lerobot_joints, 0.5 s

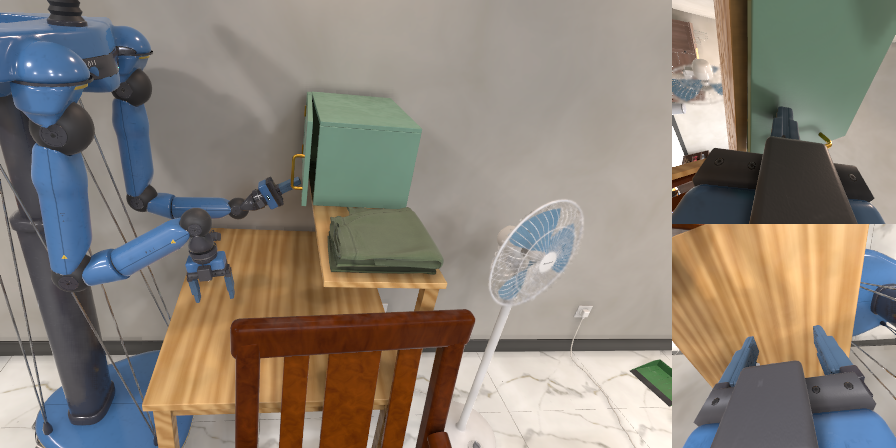R joints -6 -12 134 -1 -112 95, 367 -187 192, 17 0 -99, -99 -1 -17, 80. L joints -5 -7 102 15 25 73, 585 198 374, 87 4 49, -49 -2 87, 0. Torso joints 726. Base. Camera 528 -1119 932, 14 87 -47, 99 -10 10
{"right_j1.pos": -6.4, "right_j2.pos": -12.1, "right_j3.pos": 133.6, "right_j4.pos": -1.0, "right_j5.pos": -111.7, "right_j6.pos": 95.2, "right_grip.pos": 85, "left_j1.pos": -4.9, "left_j2.pos": -7.1, "left_j3.pos": 101.9, "left_j4.pos": 15.2, "left_j5.pos": 25.4, "left_j6.pos": 72.7, "left_grip.pos": 0, "t1.pos": 726.3, "forward.pos": 0.0, "left.pos": 0.0, "turn_left.pos": 0.0}

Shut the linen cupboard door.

{"right_j1.pos": -6.4, "right_j2.pos": -12.1, "right_j3.pos": 133.5, "right_j4.pos": -1.0, "right_j5.pos": -111.7, "right_j6.pos": 95.2, "right_grip.pos": 85, "left_j1.pos": -5.0, "left_j2.pos": -6.2, "left_j3.pos": 101.3, "left_j4.pos": 15.6, "left_j5.pos": 24.9, "left_j6.pos": 72.2, "left_grip.pos": 0, "t1.pos": 726.4, "forward.pos": 0.0, "left.pos": -0.1, "turn_left.pos": 0.0}
